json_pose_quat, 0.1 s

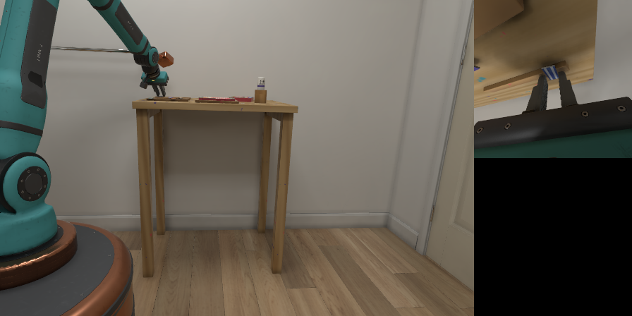R 907 72 825, 70 10 -71, -14 99 0, 19. Camera -444 -681 869, 94 25 -23, 27 -96 3
{"arm": {"position": [0.907, 0.072, 0.825], "rotation": [0.383, -0.065, 0.921, 0.028], "gripper": 0.019}}

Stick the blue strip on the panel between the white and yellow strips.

{"arm": {"position": [0.907, 0.072, 0.823], "rotation": [0.381, -0.064, 0.922, 0.028], "gripper": 0.016}}
